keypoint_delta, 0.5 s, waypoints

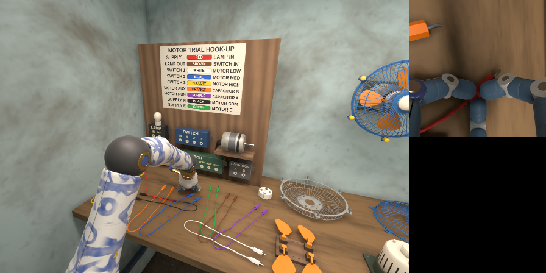R -69 541 779, -3 83 56, 83 -28 47, 8, tips 0 -11 133, 10 6 131, -11 7 133. Base. Camera 547, 1 33 94, 100 -2 0

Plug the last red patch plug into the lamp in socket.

R500490500506499504493503497t500503498i499499501m504497497 B500500500
